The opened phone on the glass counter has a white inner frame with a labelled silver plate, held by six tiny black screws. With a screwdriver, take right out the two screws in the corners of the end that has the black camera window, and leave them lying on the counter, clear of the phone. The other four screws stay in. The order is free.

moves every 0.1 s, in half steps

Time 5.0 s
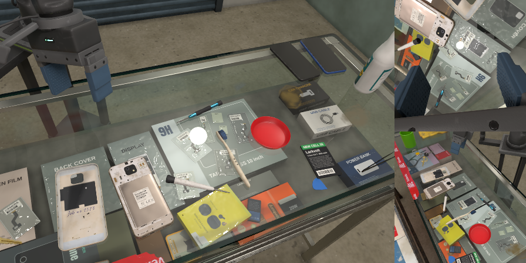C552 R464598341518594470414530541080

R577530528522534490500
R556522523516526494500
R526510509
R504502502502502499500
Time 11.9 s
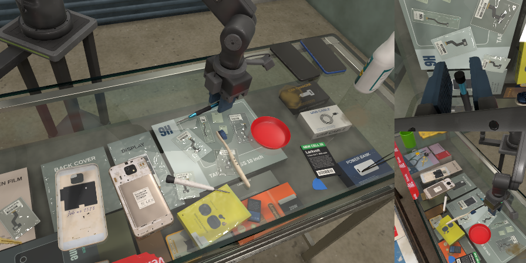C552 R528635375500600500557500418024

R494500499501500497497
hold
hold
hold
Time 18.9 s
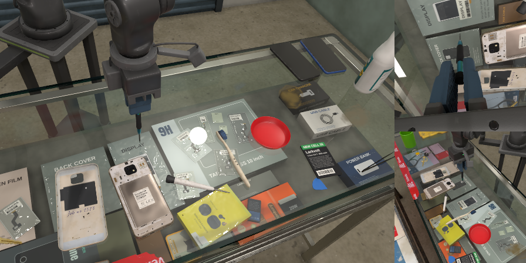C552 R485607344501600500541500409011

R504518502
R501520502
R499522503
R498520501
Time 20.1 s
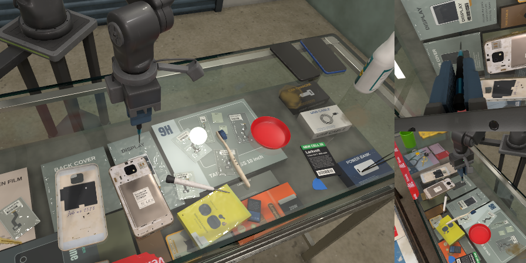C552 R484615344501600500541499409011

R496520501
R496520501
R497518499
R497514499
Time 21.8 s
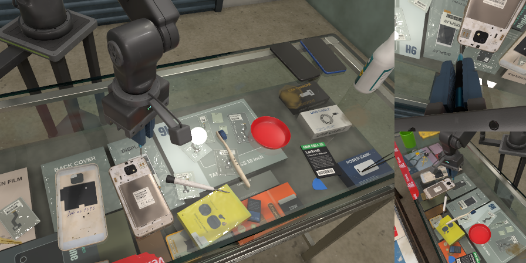C552 R486614332500600501441501419010

R500508500497502499500
R500502500
R500500500500500500500
R500500500
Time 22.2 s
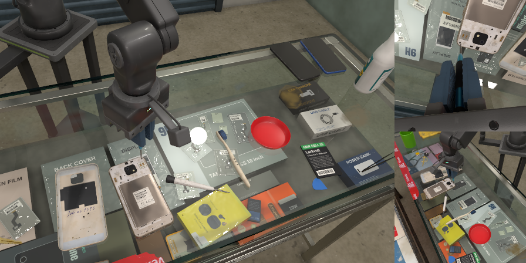C552 R486615332500600500441500419010

hold
R501500502
R501502502
R501504502
R501508502
R500510500
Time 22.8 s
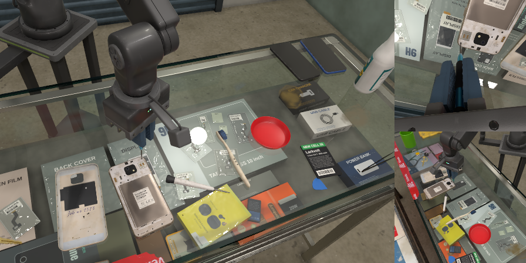C552 R486615333500600500441500419010

R500508500500492500500
R500506500500450500500
R500506500500406500500
R500506500500382500500
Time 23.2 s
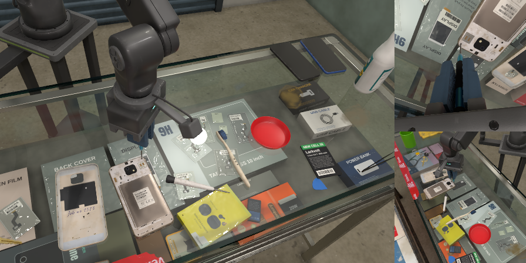C552 R486616333500600500473500404010

R500506500500378500500
R498506501500378500500
R498506501500378500500
R498506501500378500500
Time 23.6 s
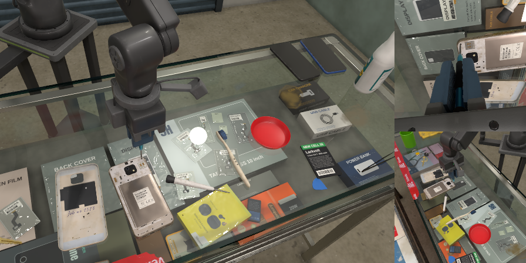C552 R486616333500600500558500419010

R498506501500376500500
R500506500500376500500
R500506500500378500500
R500506500500378500500
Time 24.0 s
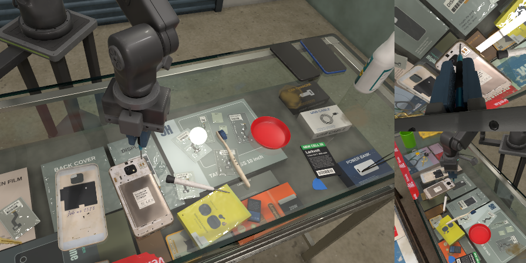C552 R486616333500600500600500495010

R500506500500378500500
R500506500500378500500
R500506500500378500500
R500506500500376500500
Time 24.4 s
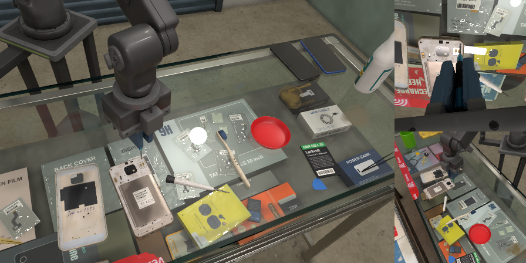C552 R486616332500600500566500575010

R500506500500376500500
R500506500500378500500
R500506500500378500500
R501506502500378500500
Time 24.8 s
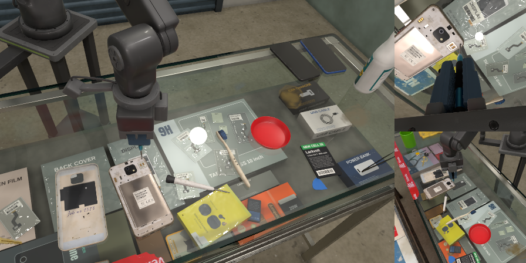C552 R486616332500600500483501598010

R501506502500378500500
R501506502500378500500
R501506502500376500500
R501506502501376502500
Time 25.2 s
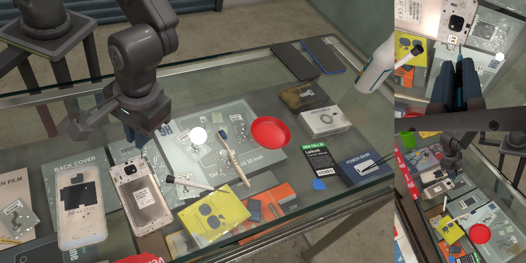C552 R486616332500600499412501548010

R501506502501378502500
R501506502502378499500
R499506503502386499500
R498506501500428500500
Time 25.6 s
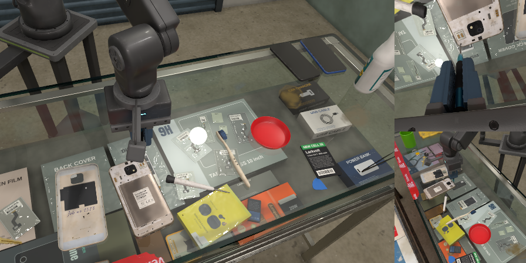C552 R486616332501600500407501463010

R498506501500472500500
hold
hold
R500500500
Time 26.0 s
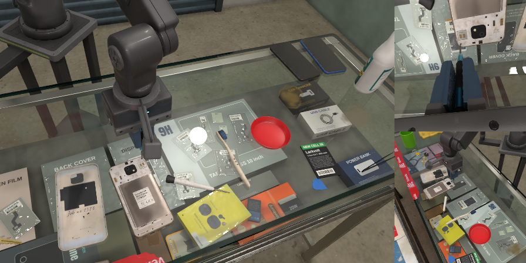C552 R486616332501600500412501452010

R500492500501508502500
R500490500501550502500
R500492500500594500500
R500496500500616500500
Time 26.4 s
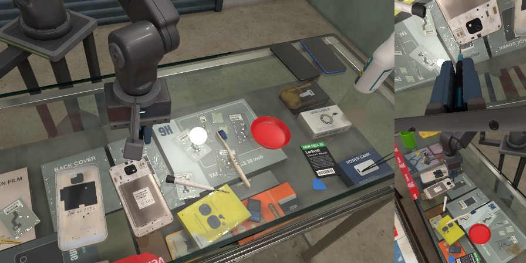C552 R486614332500600500401500486010

R500498500500620500500
R498498501500620500500
R498498501500620500500
R500498500500622500500
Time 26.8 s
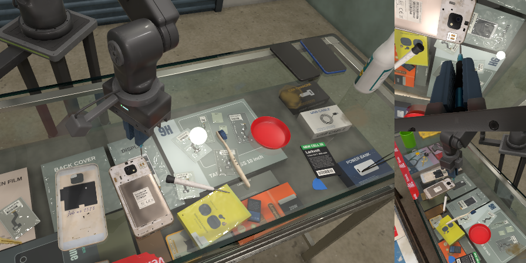C552 R486614333500600500427500568010

R500500500502622499500
R500500500502620499500
R499500498500620500500
R500500500501622502500
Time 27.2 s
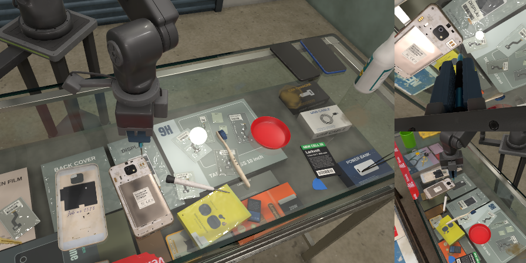C552 R486614332501600500507500600010

R499500503503622501500
R501500502500620500500
R500500500500620500500
R500500500500622500500
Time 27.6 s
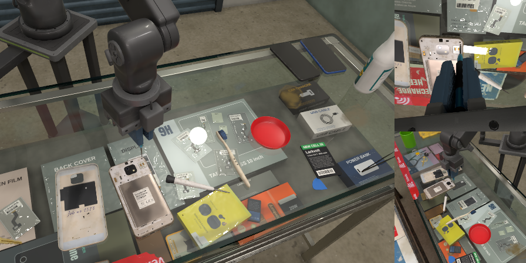C552 R486614333500600500582500557010

R500500500500622500500
R500500500500622500500
R500500500500620500500
R500500500500620500500
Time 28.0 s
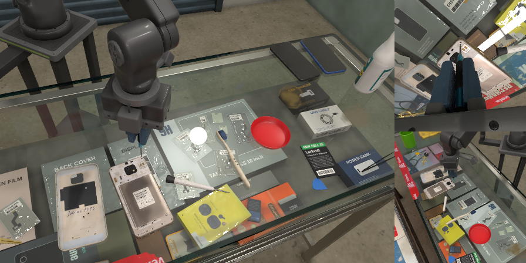C552 R486614333500600500596500470010

R500500500502622499500
R500500500502622499500
R500500500500622500500
R502502499500620500500
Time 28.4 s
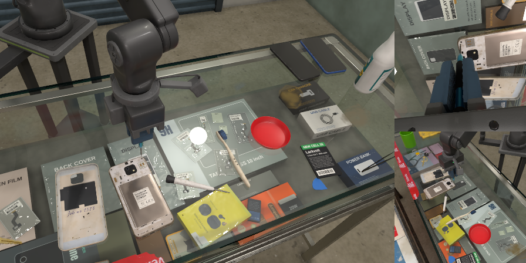C552 R486614333501600500536500407010

R502502499500620500500
R500502500500622500500
R500502500500614500500
R500500500500572500500
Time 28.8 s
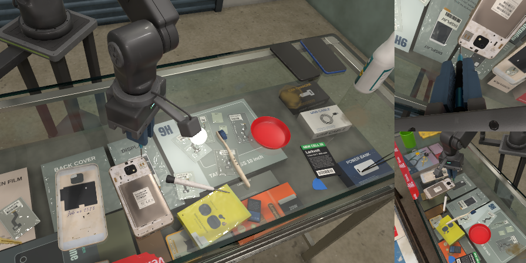C552 R486614333501600500451500413010

hold
R500500500500504500500
hold
hold
R500504500
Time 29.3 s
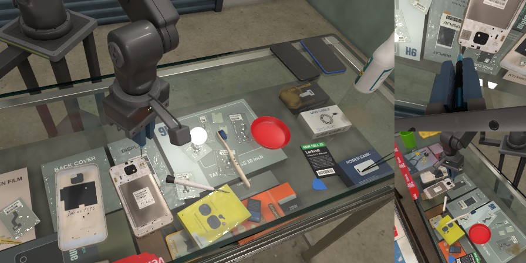C552 R486615333501600500441500419010

R502508499
R502510499
R500510500500492500500
R500506500500450500500
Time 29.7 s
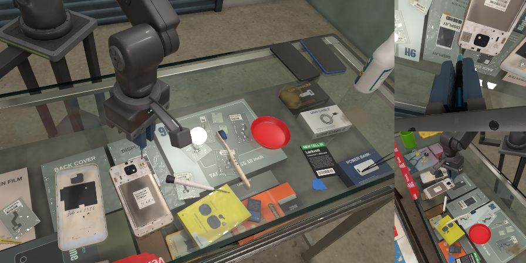C552 R487616332501600500443500418010

R500506500500406500500
R500506500500384500500
R498506501500378500500
R498506501500376500500
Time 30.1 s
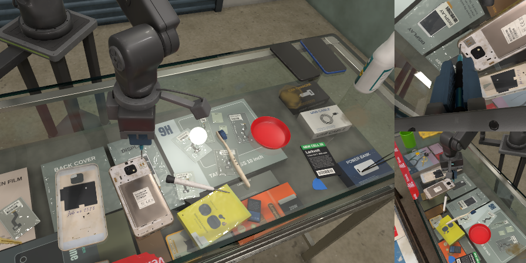C552 R487616333501600500517500401010

R498506501498378501500
R498506501498378501500
R500506500500378500500
R500506500500378500500
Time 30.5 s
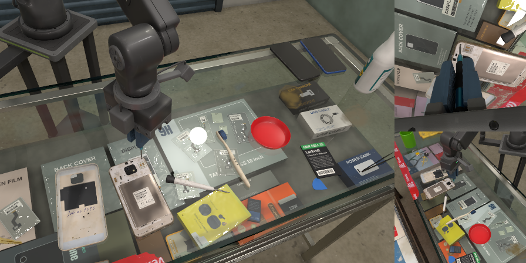C552 R486616333500600500588500452010

R500506500500376500500
R498506501500376500500
R500506500499378498500
R500506500499378498500
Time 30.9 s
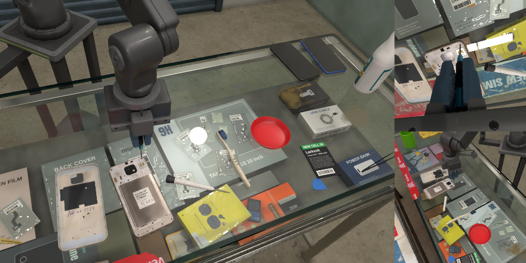C552 R486616333500600500592500539010

R500506500500378500500
R499506498500378500500
R499506498500376500500
R500506500499376498500
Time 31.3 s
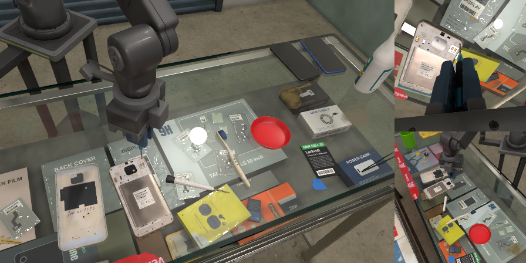C552 R486616332500600500527500596010

R500506500500378500500
R500506500500378500500
R500506500500378500500
R500506500499378498500
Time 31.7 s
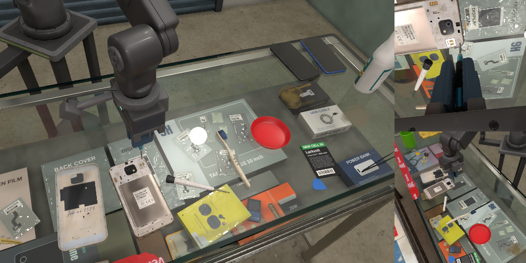C552 R486616332500600500442500581010

R500506500500376500500
R500506500500376500500
R500506500500378500500
R500506500499378498500
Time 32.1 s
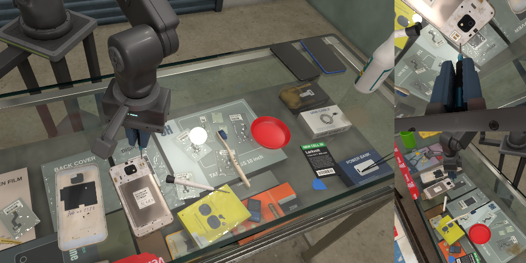C552 R486616332500600500400500505010

R501506502499386498500
R501506502500428500500
R500506500500472500500
hold
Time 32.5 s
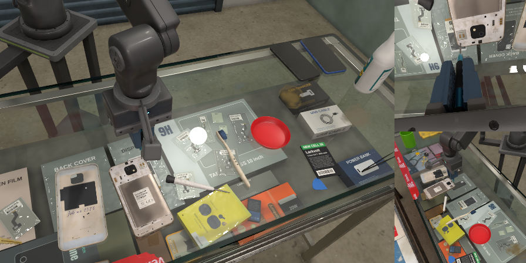C552 R486616332500600500412500452010

hold
R500500500
R500492500500508500500
R500490500500548500500
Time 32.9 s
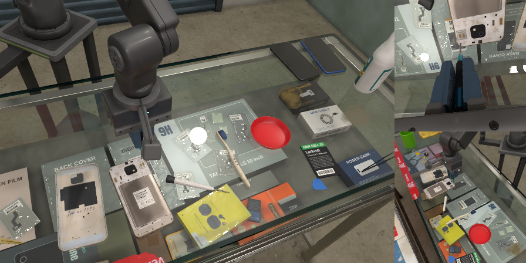C552 R486615332501600500411501454010

R500492500500594500500
R498496501500616500500
R498498501501620502500
R500498500501620502500
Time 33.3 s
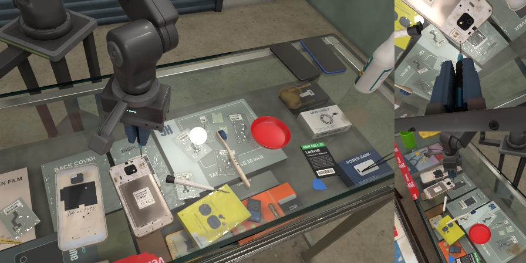C552 R486614332500600500404500530010

R500498500500622500500
R500498500500622500500
R500500500500620500500
R500500500500620500500
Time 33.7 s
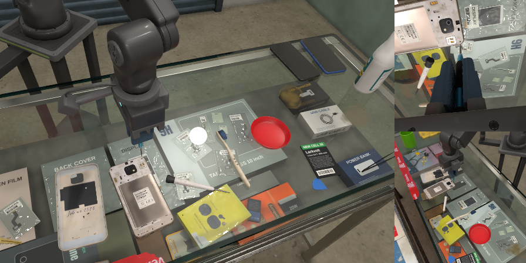C552 R486614332500600500463500593010

R499500503500622500500
R499500503502622499500
R500500500502620499500
R500500500500620500500
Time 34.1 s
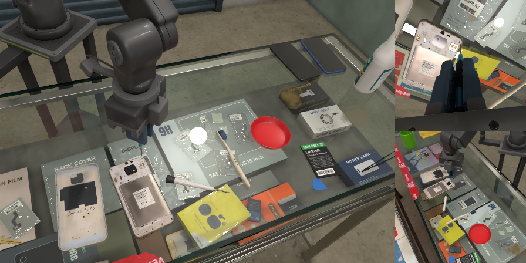C552 R486614333501600500550500587010

R500500500501622502500
R500500500500622500500
R500500500500622500500
R501500502502622499500
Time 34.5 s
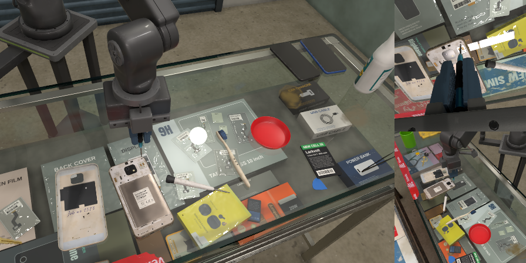C552 R486614333500600500599500515010

R503500501502620499500
R502500499500620500500
R500500500500622500500
R500500500500622500500
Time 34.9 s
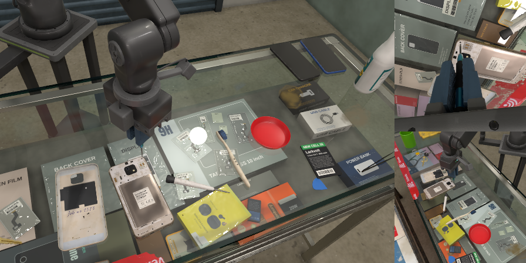C552 R486614333501600500573500432010

R500500500500620500500
R500502500500620500500
R500502500500622500500
R501502497500622500500
